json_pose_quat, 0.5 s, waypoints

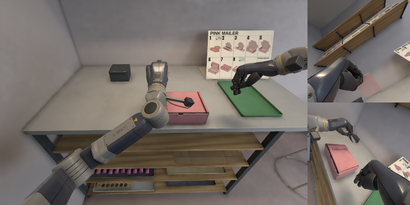R 529 -315 1020, 6 15 -99, 81 57 14, 0, tips 13 65 114, 20 43 122, 5 40 120, -13 51 122, -28 53 109. L 645 -52 1048, 91 -10 -40, -40 1 -92, 0, tips 15 -42 123, 21 -52 125, 4 -53 124, -12 -47 120, -27 -50 109. Base. Head -1 38. Camera 120 -4 1304, 78 -2 -62, -3 -100 0
{"right": {"position": [0.529, -0.315, 1.020], "rotation": [0.007, -0.458, -0.885, -0.082], "gripper": 0.000, "thumb": [0.013, 0.065, 0.114], "index": [0.020, 0.043, 0.122], "middle": [0.005, 0.040, 0.120], "ring": [-0.013, 0.051, 0.122], "little": [-0.028, 0.053, 0.109]}, "left": {"position": [0.645, -0.052, 1.048], "rotation": [0.360, -0.569, 0.612, -0.416], "gripper": 0.000, "thumb": [0.015, -0.042, 0.123], "index": [0.021, -0.052, 0.125], "middle": [0.004, -0.053, 0.124], "ring": [-0.012, -0.047, 0.120], "little": [-0.027, -0.050, 0.109]}, "base": [0.000, 0.000, 0.000], "head": [-0.026, 0.671]}

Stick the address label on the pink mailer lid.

{"right": {"position": [0.530, -0.315, 1.021], "rotation": [0.008, -0.462, -0.883, -0.081], "thumb": [0.018, 0.074, 0.109], "index": [0.019, 0.032, 0.117], "middle": [0.005, 0.042, 0.121]}, "left": {"position": [0.596, -0.143, 1.031], "rotation": [0.362, -0.548, 0.609, -0.445], "thumb": [0.018, -0.064, 0.113], "index": [0.020, -0.037, 0.118], "middle": [0.005, -0.047, 0.120], "little": [-0.028, -0.051, 0.109]}, "head": [-0.026, 0.672]}
